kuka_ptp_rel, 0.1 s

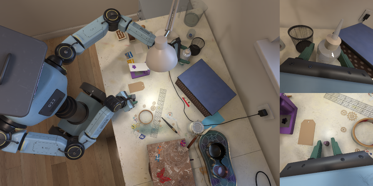R joints 63 -14 -73 78 -135 72 22, 409 259 20, 27 51 -82, 88 -48 -1, 31. L joints 61 80 -70 82 -148 28 62, 564 650 95, 83 37 -41, 40 -91 0, 77. Torso joints 123. Camera 573 52 1099, -14 23 -96, 86 51 0

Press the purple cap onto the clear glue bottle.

R: GRIP(0.2)
L: GRIP(46.7)
